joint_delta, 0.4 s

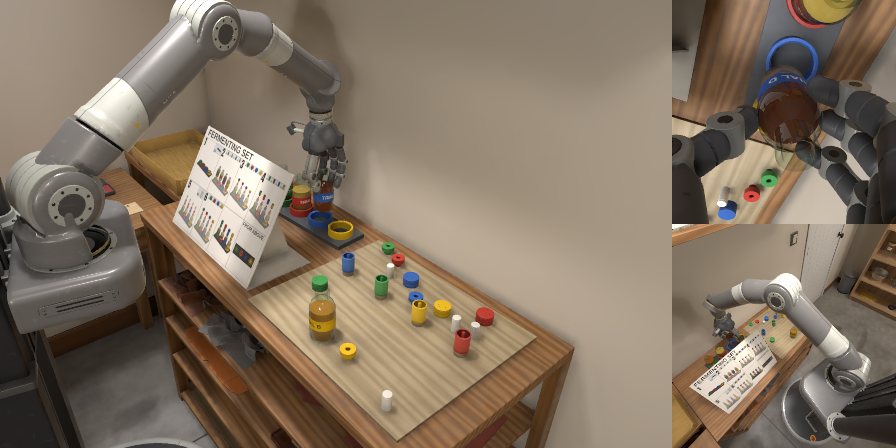R joints -20 50 11 73 -27 64 -19, 670 309 158, 4 2 -100, 83 55 4, 49, tips 0 -32 174, 30 26 176, 0 40 179, -30 22 175. Torso joints 810. Base. Camera 140 -897 796, 37 78 -50, 91 -42 1

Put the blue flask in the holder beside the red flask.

R481528499472500493517486t500530488i500487496m500469492r500492497 B500500500
